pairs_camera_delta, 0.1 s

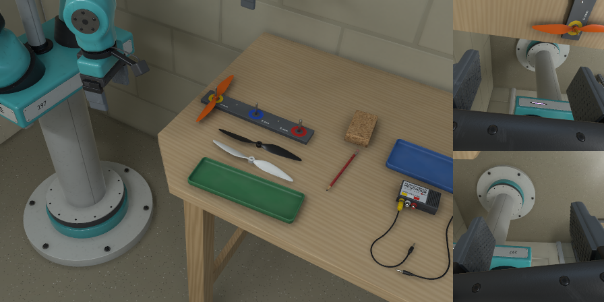R -250 -129 1006, 1 70 72, -34 68 -65, 82. L 83 -406 1229, -3 71 71, -54 58 -61, 94. Camera 1658, 3 -71 -71

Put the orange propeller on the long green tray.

R: position x=+35 y=-13 z=+38 rotation rx=+1.4 ry=-7.3 rz=-11.0 grip=-4 | L: position x=+0 y=+0 z=+0
